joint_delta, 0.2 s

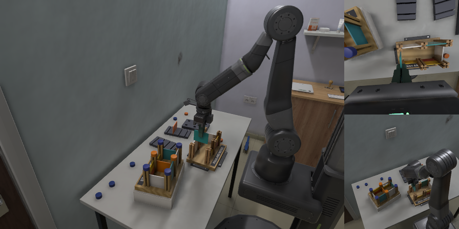R joints -13 19 114 0 47 14, 392 10 180, 0 0 -100, -2 -100 0, 3. Torso joints 463. Base. Camera 121 838 747, 41 -78 -47, -89 -46 1

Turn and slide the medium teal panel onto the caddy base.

R496518511500472499501 B500500500
